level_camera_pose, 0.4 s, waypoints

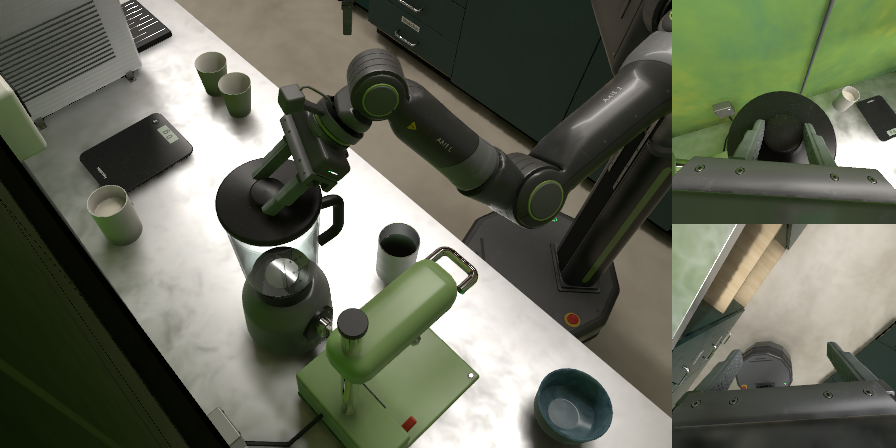R 26 875 1198, 0 100 0, 6 0 100, 110. L -96 620 471, -68 70 -21, -30 0 95, 49. Camera 1034, 0 83 56, 100 1 0
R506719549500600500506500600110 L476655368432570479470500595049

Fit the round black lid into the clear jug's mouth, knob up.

L476655368432570479470500595039
